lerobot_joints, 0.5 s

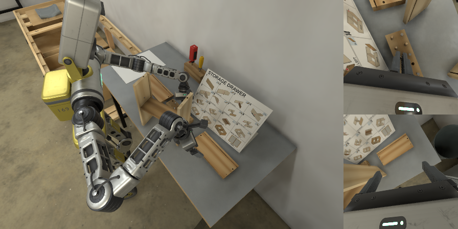R joints 98 85 -79 118 84 -83 32, 431 -378 314, 47 0 -88, 1 -100 0, 110. L joints 57 9 -59 53 82 -75 -71, 520 -23 53, -12 -55 -82, -98 21 0, 6. Torso joints 449. Base. Camera 239 -709 1001, 17 57 -80, 96 -28 0
{"right_j1.pos": 98.2, "right_j2.pos": 85.0, "right_j3.pos": -78.9, "right_j4.pos": 117.8, "right_j5.pos": 84.3, "right_j6.pos": -82.8, "right_j7.pos": 32.4, "right_grip.pos": 100, "left_j1.pos": 56.9, "left_j2.pos": 8.5, "left_j3.pos": -59.1, "left_j4.pos": 53.0, "left_j5.pos": 82.1, "left_j6.pos": -75.0, "left_j7.pos": -71.2, "left_grip.pos": 6, "t1.pos": 448.8, "forward.pos": 0.0, "left.pos": 0.0, "turn_left.pos": 0.0}

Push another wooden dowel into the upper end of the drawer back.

{"right_j1.pos": 98.2, "right_j2.pos": 85.1, "right_j3.pos": -78.9, "right_j4.pos": 117.8, "right_j5.pos": 84.3, "right_j6.pos": -82.8, "right_j7.pos": 32.4, "right_grip.pos": 100, "left_j1.pos": 60.9, "left_j2.pos": 10.9, "left_j3.pos": -57.2, "left_j4.pos": 63.0, "left_j5.pos": 82.2, "left_j6.pos": -80.4, "left_j7.pos": -60.6, "left_grip.pos": 0, "t1.pos": 448.9, "forward.pos": -0.1, "left.pos": 0.0, "turn_left.pos": 0.0}
